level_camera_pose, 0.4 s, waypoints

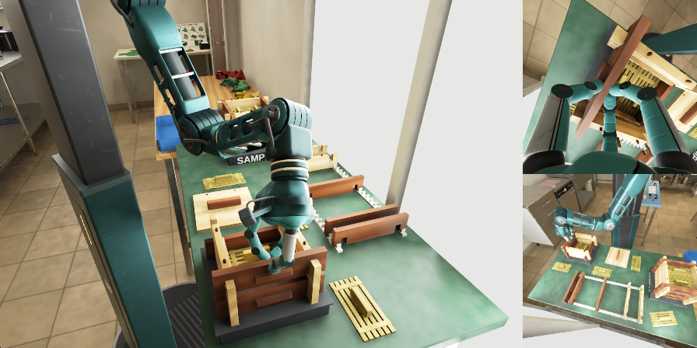R 7 410 407, -22 97 -8, -29 1 96, 8, tips 0 -20 151, 7 4 149, -7 4 148. Base. Camera 562, -1 50 86, 100 2 0
R502602352478597492471501596008t500500500i500500500m500500500 B500500500

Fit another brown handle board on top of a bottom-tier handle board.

R502606352478597492471501596000t500527484i485492489m515492489
